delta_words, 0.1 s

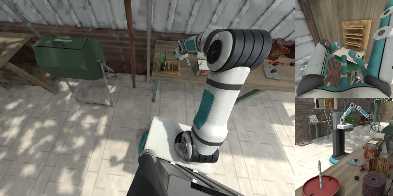R 278 608 694, 16 81 56, -88 37 -30, 28, tips 0 -22 146, 113 -37 129, 13 18 147, -13 18 146, -112 -37 129. Base. Camera 825, 0 90 43, 100 0 0

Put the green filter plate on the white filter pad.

R left 47 away 10 tipnear 4 cw 7 tipleft 5 open 1t500500500i501500499m501500500r500500500l500500500 B500500500
